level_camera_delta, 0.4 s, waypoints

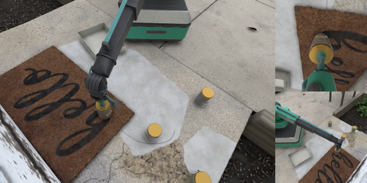R -123 681 314, 0 100 0, -35 0 -94, 0. Camera 813, 6 86 50, 100 -7 0

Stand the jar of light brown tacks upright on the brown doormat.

R500504500500500500540
